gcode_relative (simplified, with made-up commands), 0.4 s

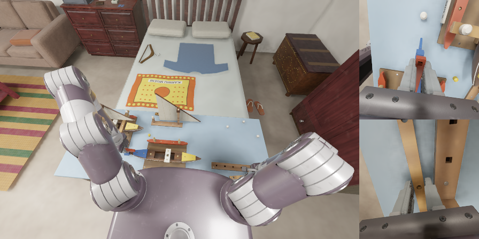R 222 -399 15, 0 0 -100, 99 14 0, 25. L 285 346 124, 0 1 -100, 100 0 0, 16. Base. Head 5 57. Camera 10 5 916, 54 5 -84, 9 -100 0

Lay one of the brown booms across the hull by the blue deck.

T1 G91 G1 X-0.9 Y-0.3 Z-0.4 A0.1 B0.0 C-0.3 S0.1
T2 G91 G1 X-0.3 Y-1.0 Z-14.6 A0.0 B0.0 C0.0 S0.0
